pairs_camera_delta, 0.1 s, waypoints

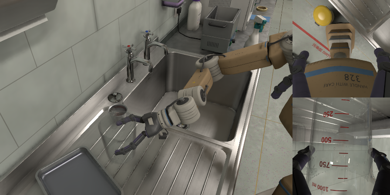R -88 127 763, -90 38 22, 7 63 -77, 107, tips 0 -61 146, 0 63 147. L 317 35 468, 1 78 63, -31 -59 74, 126, tips 0 75 146, 0 -74 147. Camera 1560, -1 -78 -63

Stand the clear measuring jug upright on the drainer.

R: position x=+1 y=+0 z=+0 rotation rx=+0.2 ry=+0.0 rz=-0.1 grip=-17 thumb thumb_x=+0 thumb_y=-1 thumb_z=+0 index index_x=+0 index_y=+0 index_z=+1 | L: position x=+0 y=+0 z=+0 rotation rx=+0.0 ry=+0.0 rz=+0.0
